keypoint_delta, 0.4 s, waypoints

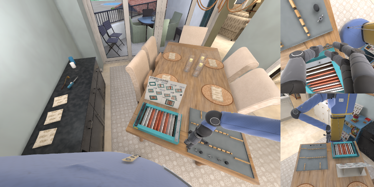R 391 848 211, 0 100 0, -72 0 -70, 14, tips 0 -24 176, 15 26 178, -15 1 174. Base. Camera 975, 0 76 65, 100 1 0

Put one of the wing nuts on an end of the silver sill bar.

R427505532492500488510500511t500508497i500487496m500499500 B500500500
